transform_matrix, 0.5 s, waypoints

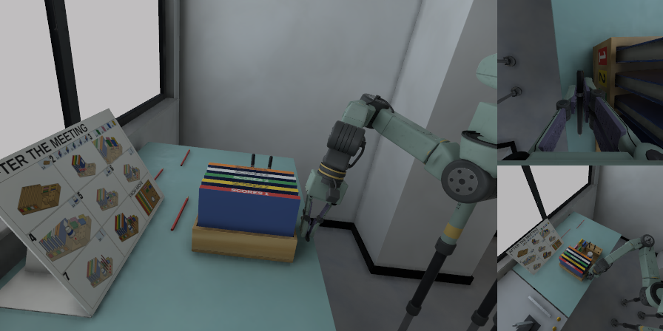R 621 60 833, 19 13 -97, 98 -5 18, 10. Base. Camera 784 679 1269, 1 -91 -41, -99 -6 10
matrix: 0.026 0.982 0.186 0.621 0.990 -0.052 0.134 0.060 0.142 0.181 -0.973 0.833; gripper: 0.010
base: 0.000 0.000 0.000

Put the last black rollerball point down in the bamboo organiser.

matrix: -0.022 0.983 0.181 0.623 0.719 -0.110 0.686 -0.034 0.694 0.145 -0.705 0.921; gripper: 0.007
